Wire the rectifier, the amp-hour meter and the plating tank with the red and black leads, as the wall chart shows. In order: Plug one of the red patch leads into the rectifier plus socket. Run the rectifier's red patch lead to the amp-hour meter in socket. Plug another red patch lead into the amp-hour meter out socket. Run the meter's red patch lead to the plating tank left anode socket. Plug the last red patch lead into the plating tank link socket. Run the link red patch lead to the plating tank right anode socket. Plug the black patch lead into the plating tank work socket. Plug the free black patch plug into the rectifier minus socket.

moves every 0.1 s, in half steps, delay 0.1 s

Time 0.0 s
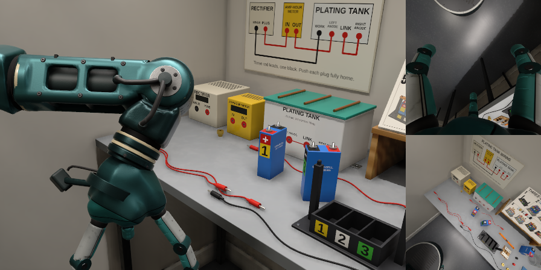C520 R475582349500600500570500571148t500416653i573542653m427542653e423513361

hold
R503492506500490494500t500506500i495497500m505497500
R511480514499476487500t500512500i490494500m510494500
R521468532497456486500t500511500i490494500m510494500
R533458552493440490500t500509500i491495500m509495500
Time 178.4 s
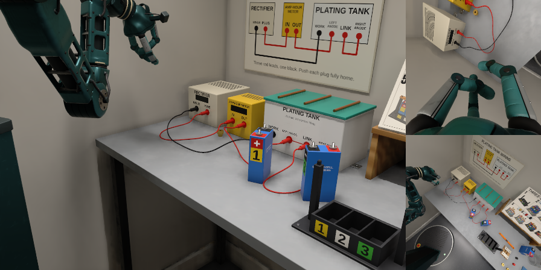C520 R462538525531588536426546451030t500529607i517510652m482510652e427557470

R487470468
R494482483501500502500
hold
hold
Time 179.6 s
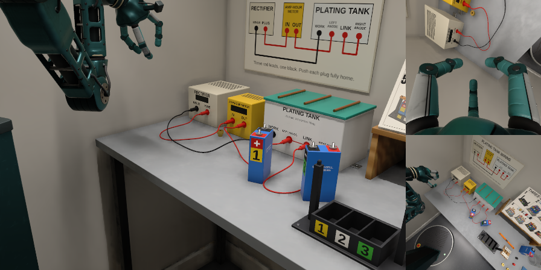C520 R459532519530588538426546451058t500464652i533519652m467519652e427554474

Rt500480500i517510500m483510500
Rt500481500i516510500m483510500
Rt500484500i516509500m484510500
Rt500484500i516509500m485509500
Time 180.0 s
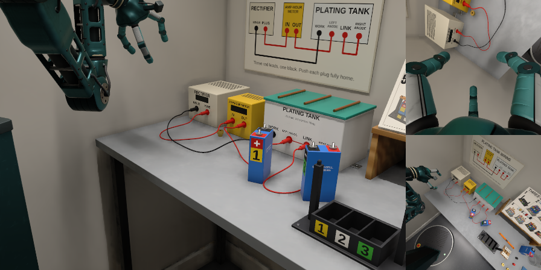C520 R459532519530588538426546451105t500439653i553530653m447530653e427554474

Rt500484500i516509500m484509500
Rt500486500i509505500m491505500
Ri508504499m492505499
Rt500496500m496502500
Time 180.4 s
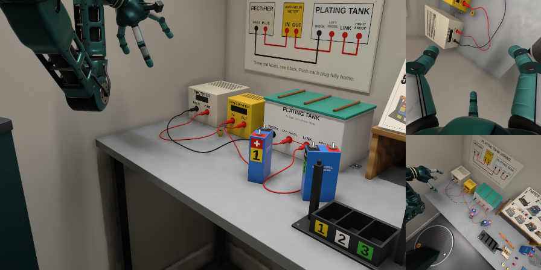C520 R459532519530588538426546451144t500420653i569540653m431540653e427554474

Rt500497500
Rt500497499
Rt500499500
hold
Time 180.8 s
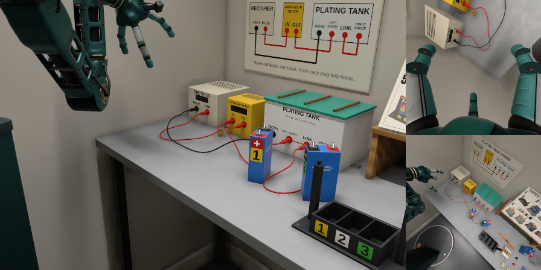C520 R459532519530588538426546451148t500416652i573542652m427542652e427554474

hold
hold
hold
hold
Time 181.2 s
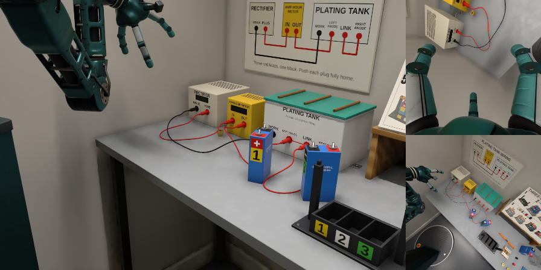C520 R459532519530588538426546451148t500416653i573542652m427542653e427554474

hold
hold
hold
hold
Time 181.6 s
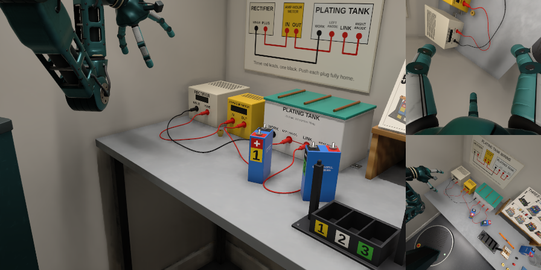C520 R459532519530588538426546451148t500416653i573542652m427542653e427554474

done
